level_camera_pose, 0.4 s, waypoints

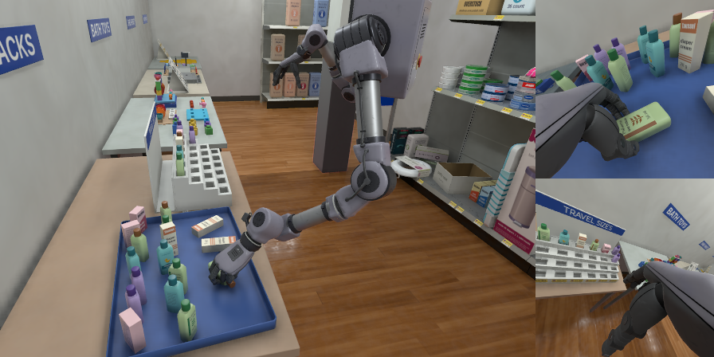R 93 274 1491, 0 100 0, -89 0 46, 96, tips 15 -12 123, 26 105 124, 5 106 125, -16 106 122, -40 102 103. L -111 713 777, -15 97 21, 81 0 59, 44, tips 15 -15 124, 23 -74 125, 5 -74 126, -11 -40 66, -27 -38 59. Base. Camera 742, 1 44 90, 100 -3 0
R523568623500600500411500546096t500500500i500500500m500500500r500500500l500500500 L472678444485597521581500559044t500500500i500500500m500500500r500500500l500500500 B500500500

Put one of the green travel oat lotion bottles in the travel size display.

R523569623 L476669448485597521581500559027t501487498i500505499m500506498r500500495l500500496
